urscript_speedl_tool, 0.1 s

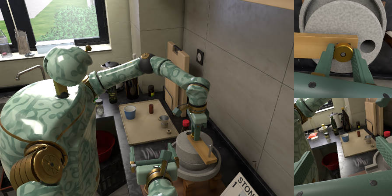R -2 500 548, -13 7 99, 99 1 13, 110. L 178 594 731, 2 100 0, -10 0 100, 31. Base. Camera 863, -2 49 87, 100 3 0

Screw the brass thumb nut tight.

speedl(in_tool([0.000, 0.000, 0.000, 0.00, 0.00, 0.00]), a=5) # right
rq_move(0) # right
speedl(in_tool([0.000, 0.000, 0.000, -0.03, -0.02, 0.51]), a=5) # left
rq_move(196) # left
set_base([0.000, 0.000, 0.00])
